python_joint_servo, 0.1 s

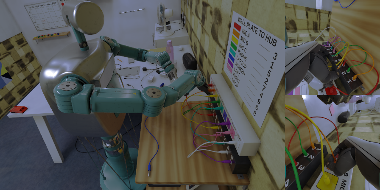R joints 80 -1 -87 53 66 -37 -47, 639 91 165, 64 -8 -76, -1 99 -12, 0, tips 22 41 106, 20 49 107, 7 45 62. L joints 49 42 -53 117 49 -60 -44, 501 116 183, 64 9 -76, 0 99 12, 8, tips 18 -31 106, 18 -63 108, 6 -44 74. Torso joints 354. Base. Camera 406 -685 778, -15 78 -60, 99 8 -15
right.servo_j([1.393, -0.026, -1.513, 0.917, 1.150, -0.647, -0.821])
right.gripper.move(0.000)
right.move_thumb(0.022, 0.041, 0.106)
right.move_index(0.020, 0.049, 0.107)
right.move_middle(0.007, 0.045, 0.062)
left.servo_j([0.851, 0.728, -0.927, 2.047, 0.848, -1.049, -0.772])
left.gripper.move(0.008)
left.move_thumb(0.018, -0.031, 0.106)
left.move_index(0.018, -0.063, 0.108)
left.move_middle(0.006, -0.044, 0.074)
torso.move(0.354)
base.move(0.000, 0.000, 0.000)

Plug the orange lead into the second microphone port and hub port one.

right.servo_j([1.399, -0.019, -1.511, 0.934, 1.146, -0.655, -0.809])
right.move_thumb(0.019, 0.047, 0.100)
right.move_index(0.021, 0.045, 0.102)
right.move_middle(0.007, 0.044, 0.065)
left.servo_j([0.850, 0.728, -0.928, 2.049, 0.846, -1.050, -0.771])
left.move_index(0.018, -0.064, 0.108)
left.move_middle(0.006, -0.044, 0.075)
